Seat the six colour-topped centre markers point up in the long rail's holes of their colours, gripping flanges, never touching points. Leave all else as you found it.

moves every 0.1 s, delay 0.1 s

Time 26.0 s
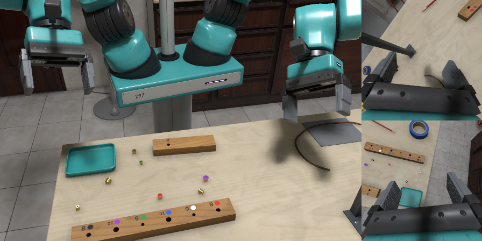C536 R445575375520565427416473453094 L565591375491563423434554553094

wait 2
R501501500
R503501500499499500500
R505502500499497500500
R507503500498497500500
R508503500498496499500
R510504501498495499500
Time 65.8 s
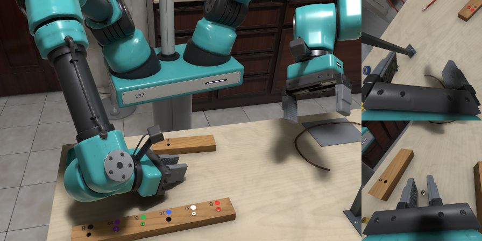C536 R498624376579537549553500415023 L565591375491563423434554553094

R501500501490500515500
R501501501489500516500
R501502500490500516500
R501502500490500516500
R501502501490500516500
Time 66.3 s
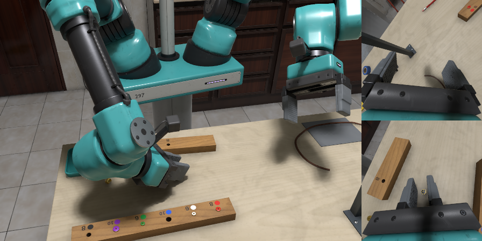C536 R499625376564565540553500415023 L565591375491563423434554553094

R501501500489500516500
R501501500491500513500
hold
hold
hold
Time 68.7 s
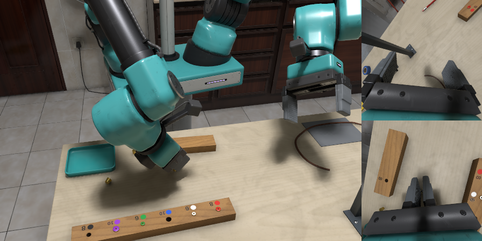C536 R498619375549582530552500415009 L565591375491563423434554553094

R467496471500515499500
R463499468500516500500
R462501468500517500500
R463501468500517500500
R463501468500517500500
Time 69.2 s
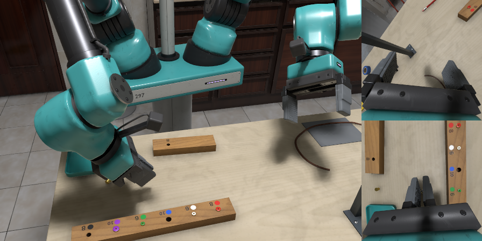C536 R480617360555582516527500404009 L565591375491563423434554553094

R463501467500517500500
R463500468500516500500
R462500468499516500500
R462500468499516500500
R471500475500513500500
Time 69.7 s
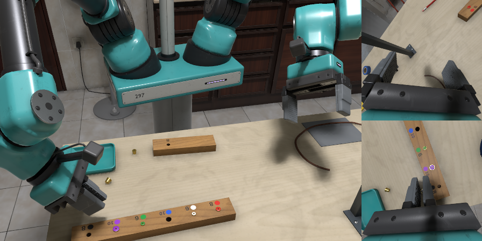C536 R459617342558582498496500400009 L565591375491563423434554553094

R486500488
hold
R501501501
hold
hold
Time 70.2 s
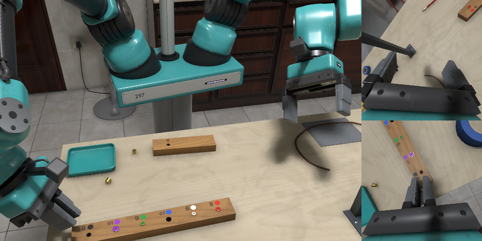C536 R451617336557582491484500401009 L565591375491563423434554553094

R509502499
R518503497
R522504497
R520505497
R513506498
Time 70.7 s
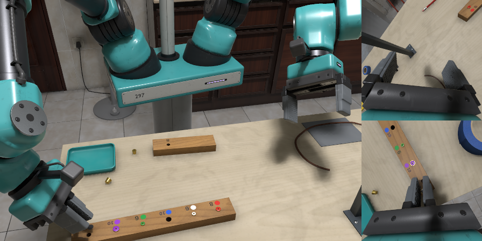C536 R458618335557582491484500401009 L565591375491563423434554553094

R506506499
R502505500
R501504500
R500503500
R500504500
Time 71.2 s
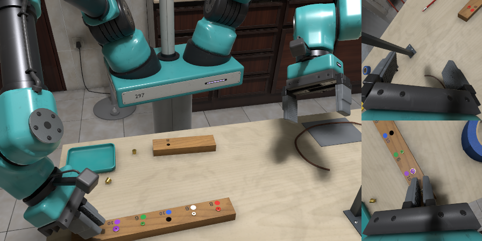C536 R461621334557582491484500401009 L565591375491563423434554553094

hold
hold
hold
R500500500500500500510
hold
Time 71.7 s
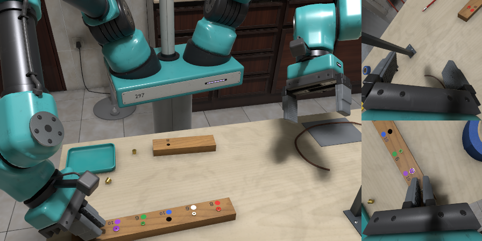C536 R461622334557582491484500401011 L565591375491563423434554553094

hold
hold
R499495500497498502500
R499486500492493506500
R499484504490489508500
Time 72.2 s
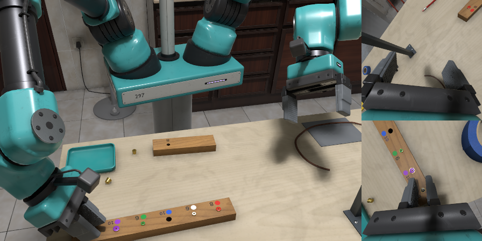C536 R461620334555583490487496401019 L565591375491563423434554553094

R498490509489488508500
R497496514489489509500
R498499517489488509500
R498500517490488509500
R498501515491488510500
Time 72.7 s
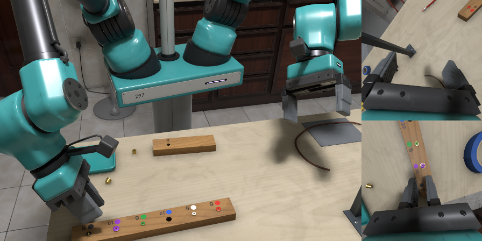C536 R460617342543589483514474404019 L565591375490563423434554553094

R499502514491488510500
R498502512491487510500
R498503512492487510500
R499502512492488510500
R499502512492488510500
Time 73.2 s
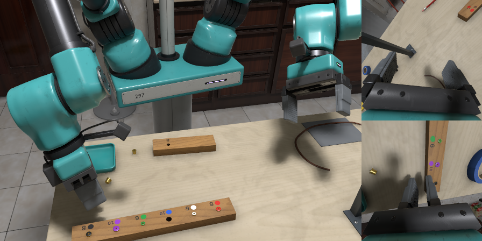C536 R459618348532592478540466415019 L565591375490563423434554553094

R499502512492487511500
R499501512493487511500
R500500512494488511500
R499500512494487511500
R499500512494487511500
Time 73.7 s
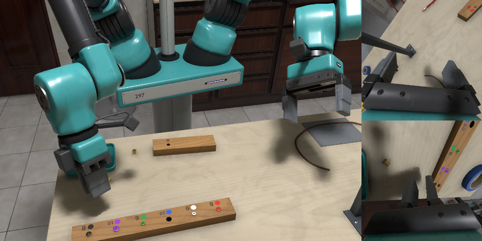C536 R459618355518594471566467432019 L565591375490563423434554553094

R500501512495487511500
R500501512495487511500
R500501512495487511506
R501501513496487511500
R501501513497487512505
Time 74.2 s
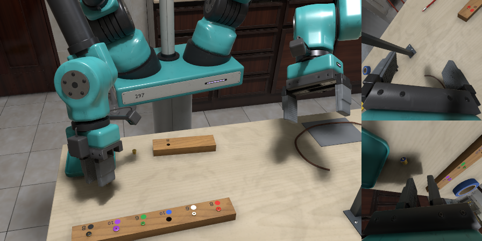C536 R459619362505594465587479456025 L565591375490563423434554553094

R501501513497486513500
R501501513497486513504
R500501513497487512500
R500501510498490510500
R500501505499495505500
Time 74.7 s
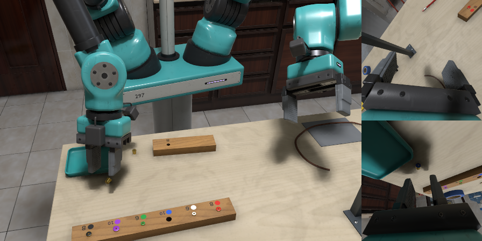C536 R460619369493592461597498477033 L565591375491563423434554553094

hold
hold
hold
R499510497500501500495
R499519494
R499520494500501500495
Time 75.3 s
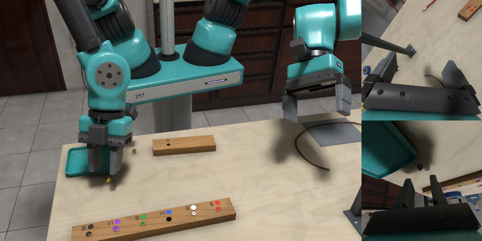C536 R459621369491591460598500479031 L565591376491563423434554553094

R500514497500501500495
R500508499500500500496
hold
hold
R500500500500500500497
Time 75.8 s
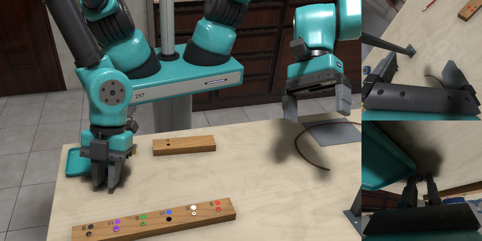C536 R459627367491591460598500479022 L565591375491563423434554553094

hold
hold
hold
R500500500500500500495
hold
R500500500500500500496
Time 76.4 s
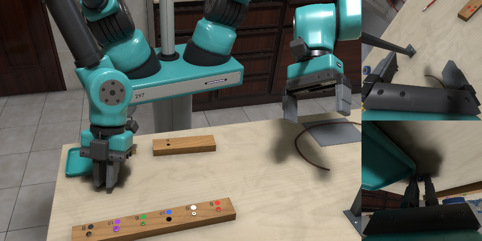C536 R459627367491591460598500479014 L565591375491563423434554553094

hold
R500500500500500500497
hold
R500500500500500500497
R500500500500500500497
R500493500501503499500
R499480500501509499497
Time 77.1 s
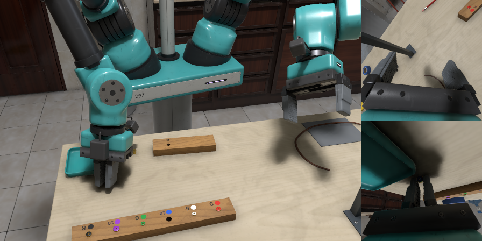C536 R459627367491591461598500478011 L565591375491563423434554553094

R500477499502514499500
R501485497502516499500
R503494497502517499500
R503498498502518500500
R502500498501517500500
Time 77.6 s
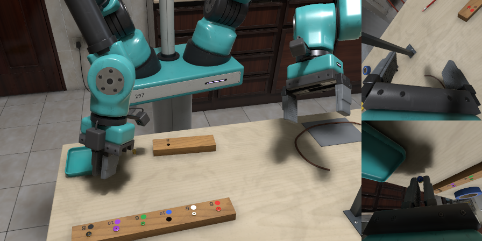C536 R460619366482593468586499449011 L565591375491563423434554553094

R501500498501517500500
R502501498501517501500
R503500498500517501500
R502500498500517501500
R502500498500517501500
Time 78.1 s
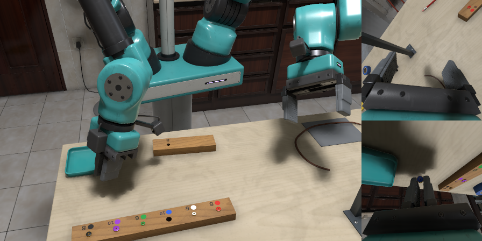C536 R461619365473593475568500426011 L565591375491563423434554553094

R502500498500517501500
R504500497499517501500
R504506498499517502500
R502515499499516502500
R501519500499513502500
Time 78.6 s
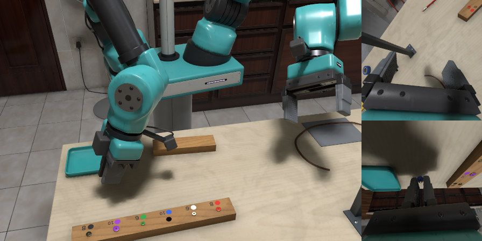C536 R462621364464592485540500408011 L565591375491563423434554553094

R500517501499508502500
R500511500
R499504500500501500500
hold
R500500500
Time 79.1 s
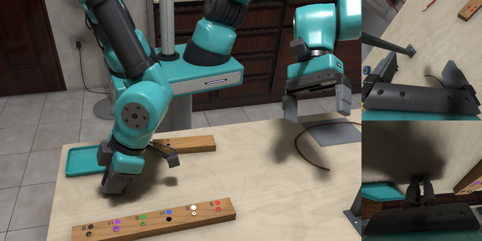C536 R462627364461591488530500405011 L565591375491563423434554553094

hold
R500500500500500500514
hold
hold
hold
R503500500500502497500
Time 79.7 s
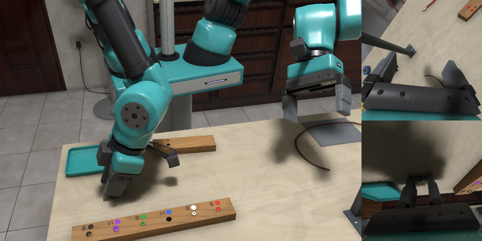C536 R462627364461591488530500405025 L565591375491563423434554553094

R507501501501506491500
R509501502502508487500
R509501502503509486500
R509501501503509486500
R509501501503509486500
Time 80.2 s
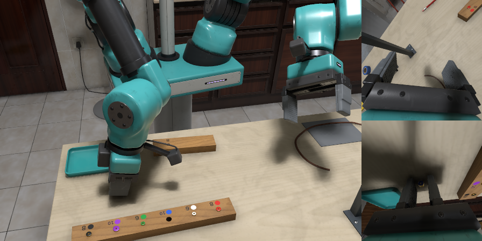C536 R467628365481598495516498401025 L565591375491563423434554553094

R508502502503508486500
R508503501502508487500
R506503501501506490500
R503501501501503495500
R500500500
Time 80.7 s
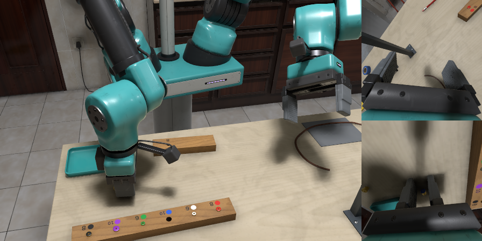C536 R470629365500600499504499400025 L565591375491563423434554553094

hold
R500500500500500501494
R500500500
R500500500500500500500
hold
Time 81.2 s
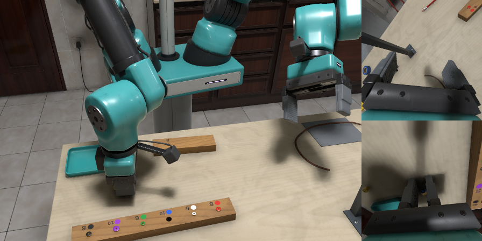C536 R470629365500600500504500400019 L565591375491563423434554553094

hold
hold
R499500501500493500500
R499500502500486500500
R499500502500485500500
R499501502500486500500
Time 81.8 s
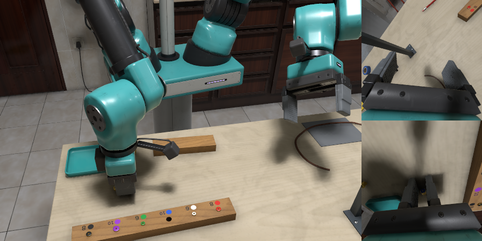C536 R470629366500600500517500401019 L565591375491563423434554553094

R499501501500491500500
hold
hold
R500500500500500500495
hold
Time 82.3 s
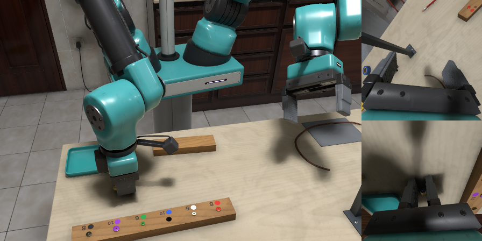C536 R469629366500600500527500404019 L565591375491563423434554553094

R500500500500500500495
R500500500500500500496
R500500500500500500497
hold
R500497500500500499497
R501486500500502494497
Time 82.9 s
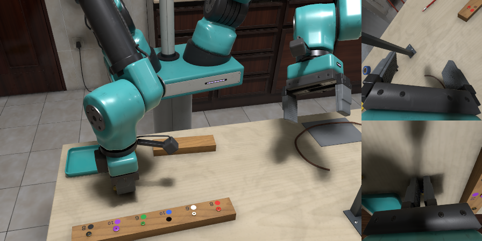C536 R469629366500600500527500404011 L565591375491563423434554553094

R502475499500504488497
R503476498500505484500
R506485497501504483500
R508492496502504483500
R509495495502505483500
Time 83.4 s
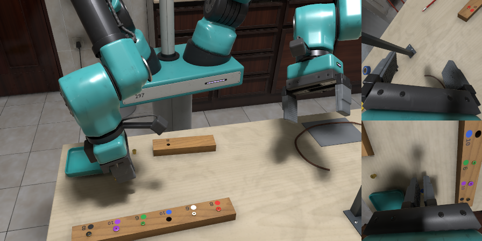C536 R472620365525597499520494402011 L565591375490563423434554553094

R509497494501505483500
R510497495501504483500
R509498495502504483500
R509498495502504482500
R508498495502505482500
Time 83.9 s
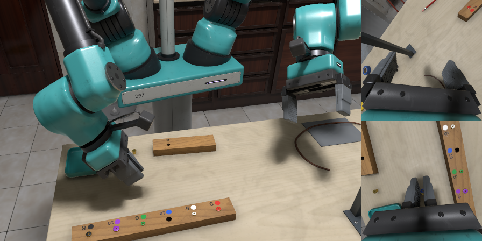C536 R477618362557582498508492401011 L565591375491563423434554553094

R508497495502505482500
R508498495502504483500
R507499495502504483500
R507501496502504482500
R506504496502504482500
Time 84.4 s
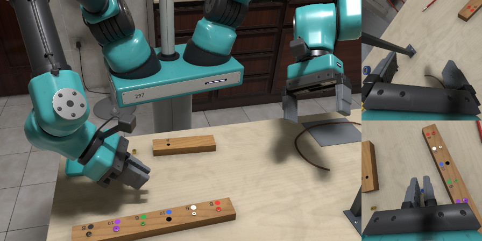C536 R482617360580560494497494400011 L565591375491563423434554553094

R504509497503504483500
R502514498503503484500
R500515499502502488500
R499513499501501493500
R499508500501500496500
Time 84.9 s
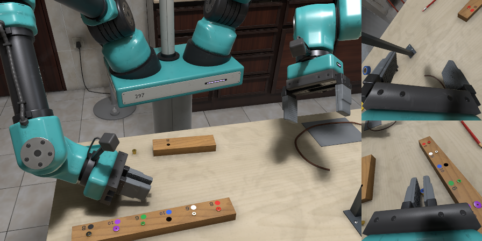C536 R483623358592539491491499400011 L565591375491563423434554553094

hold
hold
hold
R500500500500500500514
hold
hold
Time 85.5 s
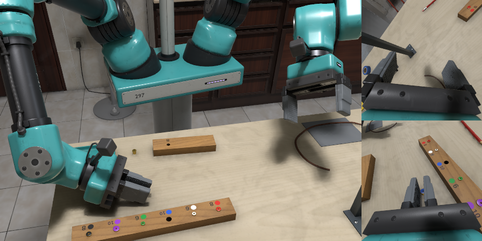C536 R482624358592537492491500400016 L565591375491563423434554553094

hold
R501501500500500505500
R501501500501500512500
R501501500501500517500
R501501500501500519500
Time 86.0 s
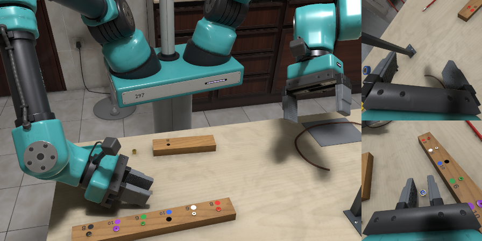C536 R483625358589545492491500400025 L565591375491563423434554553094

R502502500502500519500
R501501500502500519500
R501502500502500519500
R501502500502500520500
R501501500501501515500
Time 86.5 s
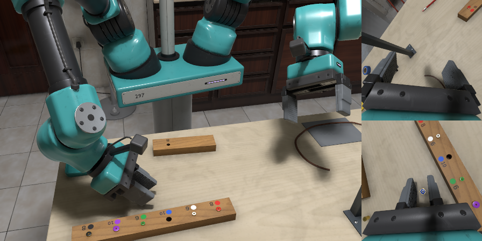C536 R483625358568573494491501400025 L565591375491563423434554553094

R500500500500501507500
hold
hold
R501500500500500500494
hold
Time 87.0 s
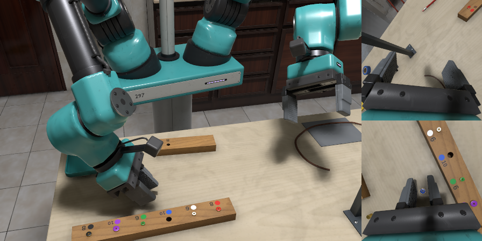C536 R483626358557582495490500400025 L565591375491563423434554553094

hold
hold
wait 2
R500500500500500500495
hold
R500500500500500500495
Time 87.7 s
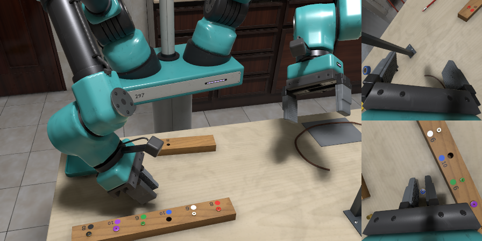C536 R483626358557582495490500400014 L565591375491563423434554553094

R500500500500500500496
R500500500500500500497
hold
R500494500500500500497
R500482500500500500497
R502477494500502500497
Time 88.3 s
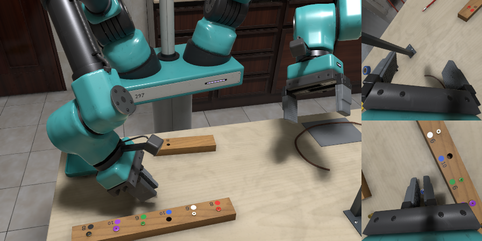C536 R483624358557582495490500400011 L565591375491563423434554553094

R505481483500507500497
R508490473500512500500
R510496467500515500500
R508500473500512500500
hold
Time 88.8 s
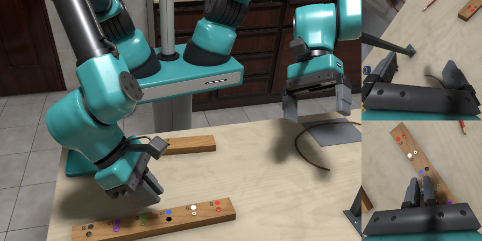C536 R487617346555582485473500404011 L565591375491563423434554553094

R500500497
hold
hold
R509502498
R518504495
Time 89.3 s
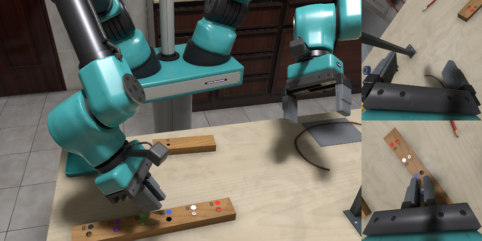C536 R487617344555582483470500405011 L565591375491563423434554553094

R521505494
R519505494
R512505496
R506506498
R502505499
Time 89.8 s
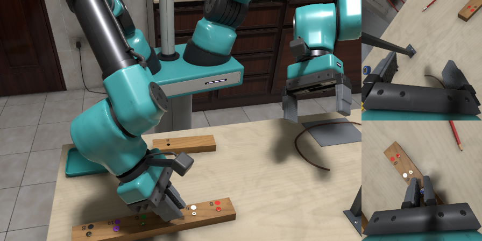C536 R496620341555582483470500405011 L565591375491563423434554553094

R501504500
R500504500
R500504500
hold
hold
